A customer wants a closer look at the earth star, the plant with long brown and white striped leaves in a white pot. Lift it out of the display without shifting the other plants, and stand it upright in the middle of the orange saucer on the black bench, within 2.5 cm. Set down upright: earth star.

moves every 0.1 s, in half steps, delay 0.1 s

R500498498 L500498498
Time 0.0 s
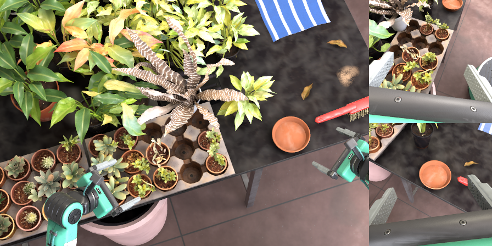C568 R584901390452566558560477576110e686913335 L443878363559563550554515417110e400905265

R500496498 L500496498
R500488498e498492500 L500488498e500490502
R502478498e500480500 L502478498e500480502
R502468498e500468498 L502468498e500470502
R500460498e498462500 L502460498e502462502
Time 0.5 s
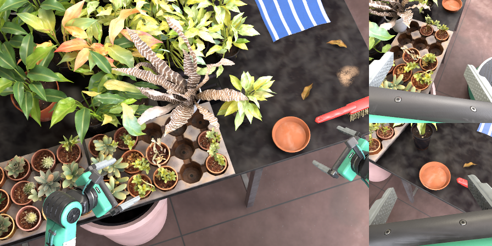C568 R584897390452566558560477576110e686909336 L443874362559563550554515417110e400901265

R500450498e498456502 L500450498e500454504
R500444498e497452508 L500444498e499450506
R502446498e497454506 L500444498e499452506
R502450498e498456504 L500448498e499454506
R500456498e498460500 L502456498e502460502
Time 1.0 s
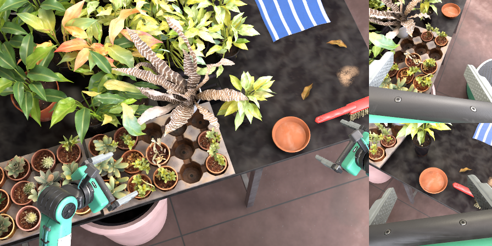C568 R584884390452566558560477576110e686897337 L443860363559563550554515417110e400888266

R500454498e498456502 L502454498e500456502
R500456498e500456500 L500456498e500458500
R502456498e500458500 L500456498e500458502
R502458498e498460500 L500458498e502460502
R500456498e498458502 L502456498e502458502
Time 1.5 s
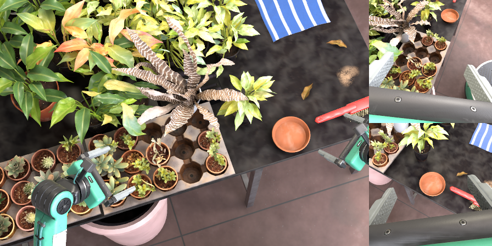C568 R584872390452566558560477576110e686886337 L443849363559563550554515417110e400877266

R500454498e498456502 L502454498e500456502
R500456498e498458500 L500456498e500458502
R502456498e498458500 L500456498e500458502
R502456498e498458502 L500454498e500458502
R502456498e498460502 L502454498e500458502
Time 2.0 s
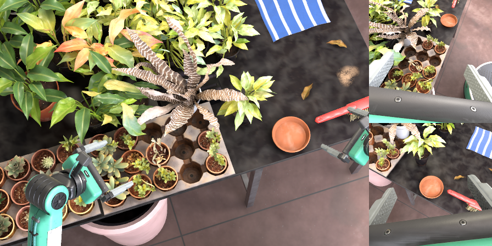C568 R584861390452566558560477576110e686874337 L443838363559563550554515417110e400866266

R500456498e498460502 L502458496e502460502
R500456498e498458502 L502456496e502460502
R500456498e498458500 L500456498e502458502
R502454498e498458500 L500454498e500456502
R502454498e498456502 L500454498e500456502
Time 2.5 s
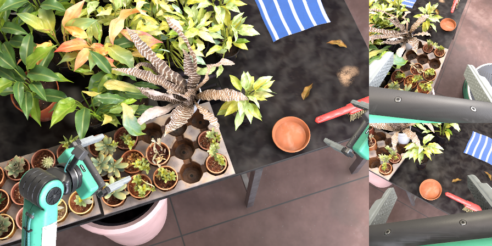C568 R584850390452566558560477576110e686863337 L443827363559563550554515417110e400854266

R500458498e500460500 L502458498e500460502
R500466498e500462496 L502466498e502464498
R502476498e501472492 L500476498e502472496
R502488498e500486496 L500486498
hold
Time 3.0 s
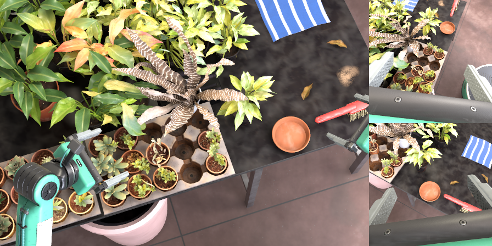C568 R584842390452566558560477576110e686854335 L443819363559563550554515417110e400846265

hold
hold
hold
L502500496500500500477
L504518500502496498500
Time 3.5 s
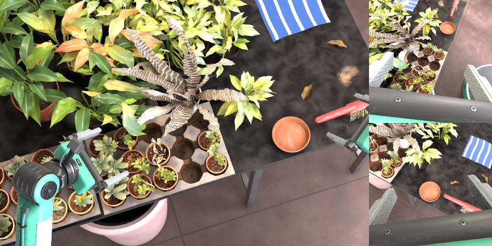C568 R584842390452566558560477576110e686854335 L443819363559563550554515417104e400846265

L507540507502492496500
L511568513503486492500
L512588519505482490500
L514602521505480488500
L516606521505480488500
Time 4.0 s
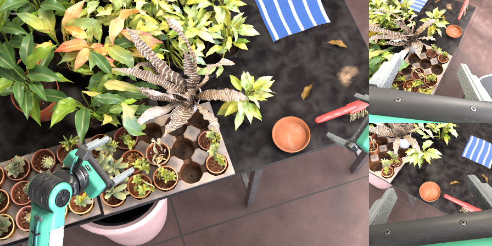C568 R584842390452566558560477576110e686854335 L446838367556557560565514425087e404857256

L516608523505478488500
L514606523505478488500
L514606521505478488500e551568470
L514608521505480488500
L514608521505478488500
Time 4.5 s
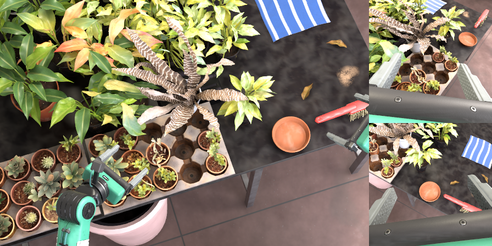C568 R584842390452566558560477576110e686854335 L449867374550548572579509440087e416874246

L514608523505478488500
L514606525505478490500
L516604529505478490500
L519600538505478488500
L520596550505480488500
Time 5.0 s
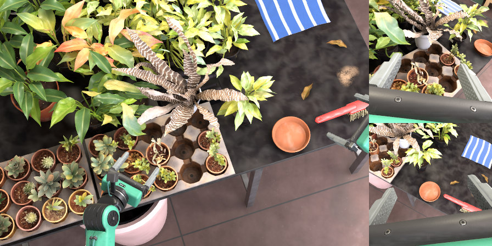C568 R584842390452566558560477576110e686854335 L454895382539540583590502456087e433890244

L527590561503488494500
L530580571
L531564577
L530554575
L525536560
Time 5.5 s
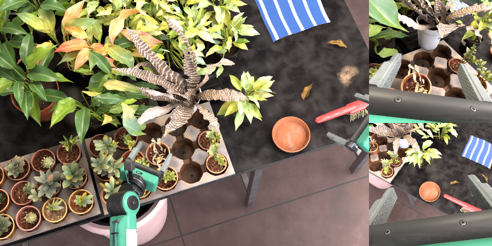C568 R584842390452566558560477576110e686854335 L462916400536538585592500461087e446898259

L516522542
L506508519
hold
hold
hold
hold
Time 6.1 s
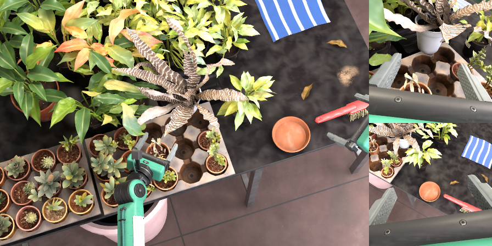C568 R584842390452566558560477576110e686854335 L464919406536539585592500461087e449898265

L498496498
hold
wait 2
L509506513498500500500
L517518530
L528528547496502502500
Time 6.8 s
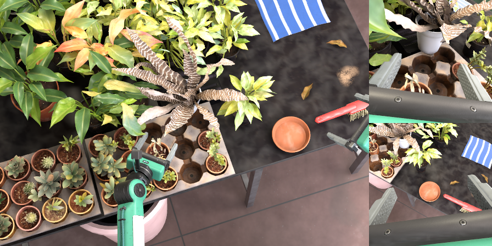C568 R584842390452566558560477576110e686854335 L465920408536539585592500461087e451898268

L533534555494502501500
L533534559494502501500
L533536557494504503500
L529534555494504503500e520482572
L530534553494504503500
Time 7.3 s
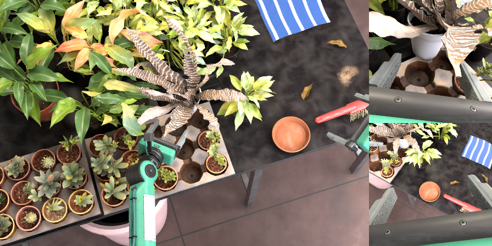C568 R584842390452566558560477576110e686854335 L473929423538544581591500458087e457896286

L526538550
L522540546496500502500
L513542537496498502500
L505540533498494502509
L501542530498492502500
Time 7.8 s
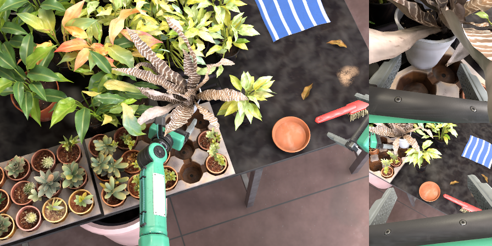C568 R584842390452566558560477576110e686854335 L479940435538548579590500457088e465891301

L504538528
L504524528498496500500
L506510529500496500500
L508496529502496500500
L508490525506498499500
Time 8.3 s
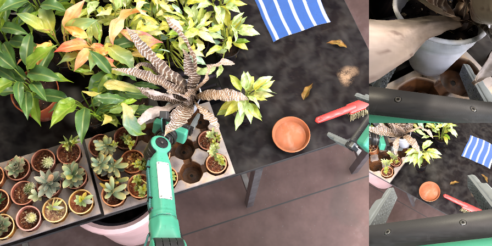C568 R584842390452566558560477576110e686854335 L480947444534548581592500461096e473884314

L506488523508500497500
L508488519506500497500
L507490511504500498500
hold
hold
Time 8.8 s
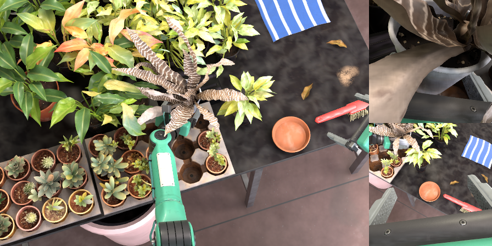C568 R584842390452566558560477576110e686854335 L483945449535544583592500461096e476879321

L496496496500498500460
L498496496500498500460
L500496496500500500460
L500496496500502500490
L500496496500500500490
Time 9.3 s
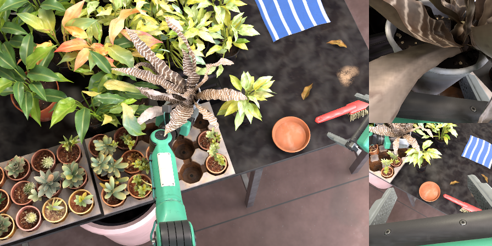C568 R584842390452566558560477576110e686854335 L483945449535544583592500461083e476879320

L500496498500500500490
hold
hold
hold
hold
hold
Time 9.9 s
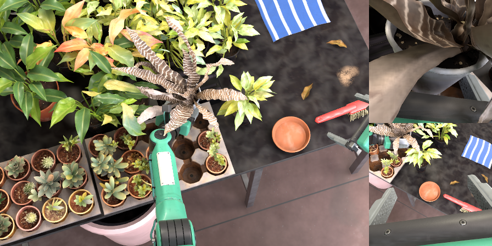C568 R584842390452566558560477576110e686854335 L483945449535544583592500461083e476878321

hold
hold
L501494494
hold
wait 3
Le492496503
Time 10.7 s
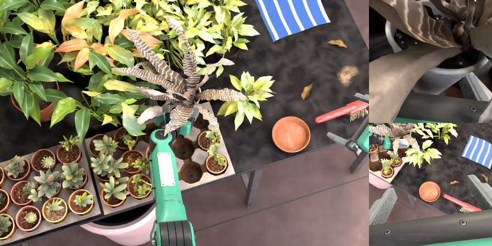C568 R584842390452566558560477576110e686854335 L483945449535544583592500461083e476879320

hold
L498490496
L503472492
L507446489e462528457
L512416483
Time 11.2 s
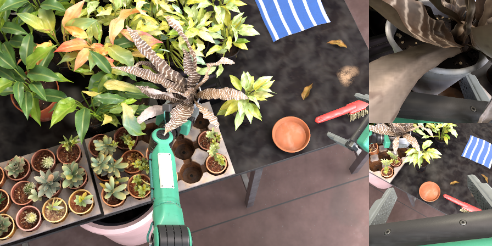C568 R584843391452566558560477577110e686854335 L483940448534544583592500462083e471883315

L518392477
L525384470
L529386462
L538394451502502498500e490528453
L544408436e510536449
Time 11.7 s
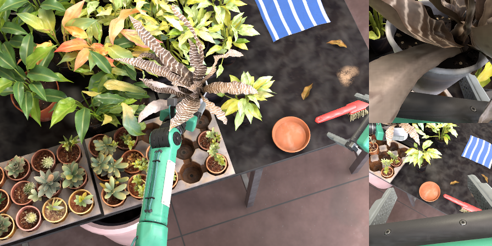C568 R584842390452566558560477576110e687854335 L490914440535544583592500461083e459889301

L551430420500504498500e515540441
L556448411500506498500e512538437
L558470405500506498500e514536431
L561486403500506498500e518534427
L567500403500506498500e524534428
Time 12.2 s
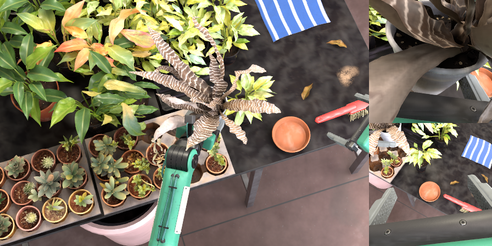C568 R584842390452566558560477577110e686854335 L505903417538544581591500458083e462899283

L572510410500506500500e532532433
L581522423502506500500e543528442
L590536440e552522452
L594550460500506498500e561518469
L594556478e563514487
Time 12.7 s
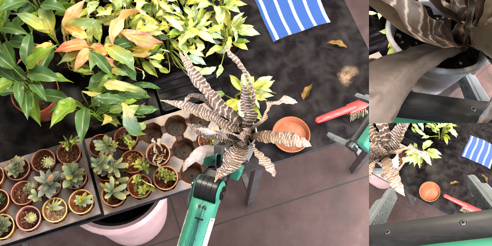C568 R584842390452566558560477576110e686854335 L527911400542544580589500453083e474906268

L593564496500506500500
L592568508500506500500
L589568512500506498500
L589568514500504498500e556496529
L589568514500504500500e553492537
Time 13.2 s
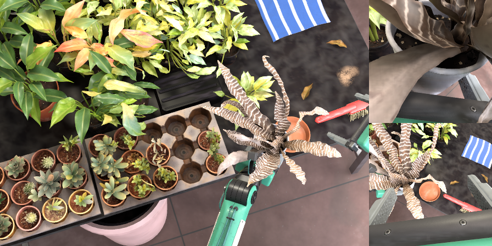C568 R584842390452566558560477576110e686854336 L552929402546544577586499449083e490907272

L585566517502506500500
L573560532
L558552547500504500500e527472583
L535534561e499462602
L510522565e487456603
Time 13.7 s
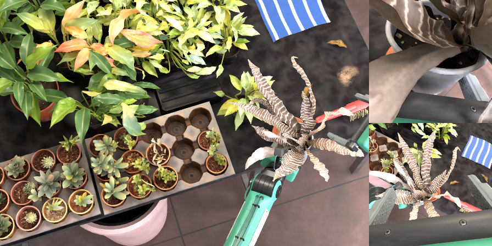C568 R584842390452566558560477576110e686854336 L570945412549544576584500446083e499901290

L495510558500500498500e493458584
L492502543e499466562
L494498524e501480536
Le501492514
hold
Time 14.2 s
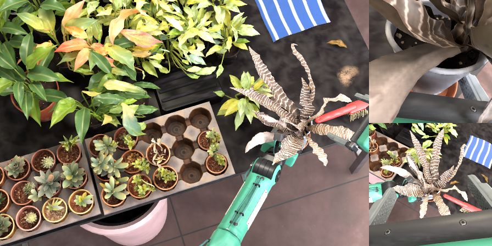C568 R584842390452566558560477576110e686854336 L569947422549544575584500446083e498894302

hold
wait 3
L498494500
hold
hold
hold
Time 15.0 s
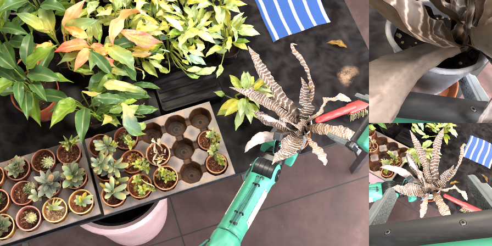C568 R584842390452566558560477576110e686854336 L569947422549544575584499446083e498894303

L498498498
L496502498
L496506500
L496508500
L498506500
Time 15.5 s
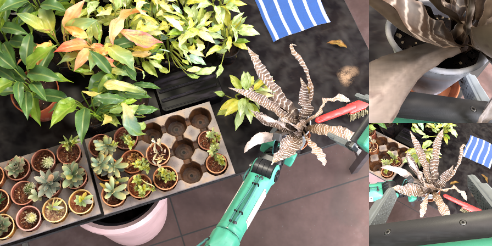C568 R584842390452566558560477576110e686854336 L568949423549544575584499446083e498893304

L498504500
L496506498e507496507
L498506498e509496507
L498508496
L500506498
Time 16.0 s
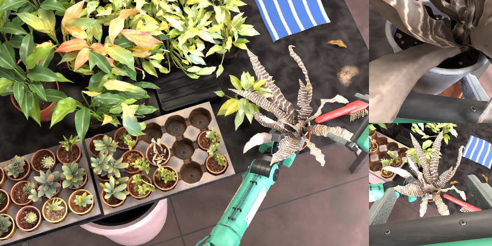C568 R584842390452566558560477576110e686854336 L568952423549544575584500446083e499892306

L498506496
L500504498
L498506496
L500506496
L498494496
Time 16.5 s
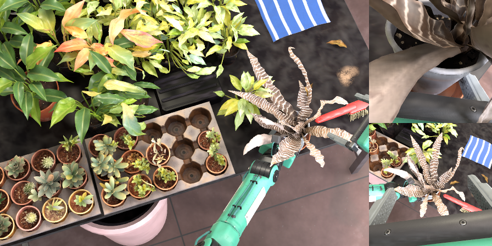C568 R584842390452566558560477576110e686854336 L568954423549543576584500446083e499890308

hold
hold
hold
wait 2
L500496498500500500515
hold
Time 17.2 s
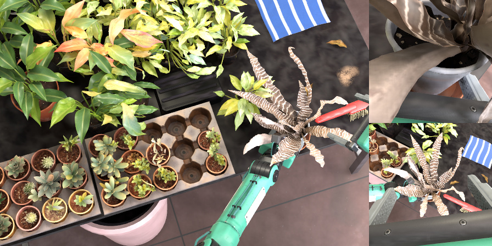C568 R584842390452566558560477576110e686854336 L568954423549544575584500446085e498891308

L498498496
hold
hold
L493496487
L484494473
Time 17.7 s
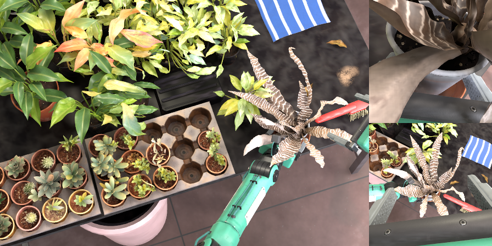C568 R584842390452566558560477576110e686854336 L568954423549544575584500446098e498892307

L474492456e496544427
L464488447e497548413
L457478436e488546403
L452462428502500500500e483544392
L447452419e490538385
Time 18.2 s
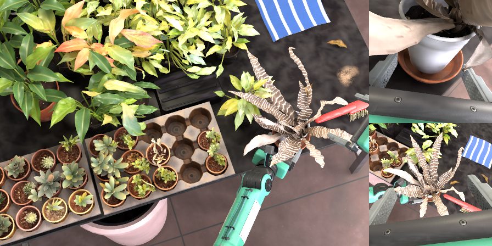C568 R584842390452566558560477576110e686854336 L560951410549544575584499446098e496904282

L445446417
L449446421
L454450428
L465458441
L476470458
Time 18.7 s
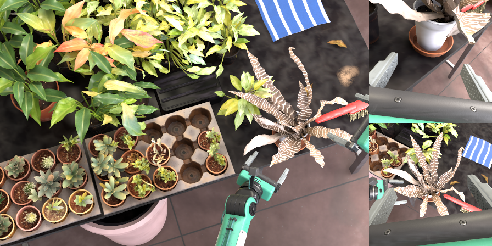C568 R584842390452566558560477576110e686854336 L547938390549544576584500446098e491909258

L488482477
hold
hold
L500498498
hold
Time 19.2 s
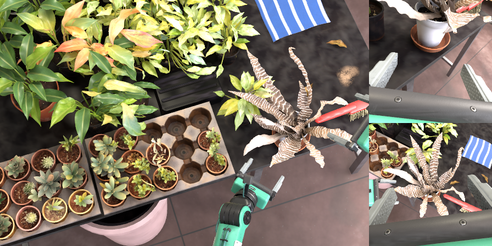C568 R584842390452566558560477576110e686854336 L544935386549544576584499446098e490909255

hold
hold
hold
hold
hold
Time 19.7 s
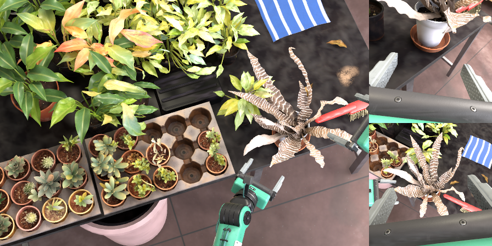C568 R584842390452566558560477576110e686854336 L544935386549544576584499446098e490909254

done
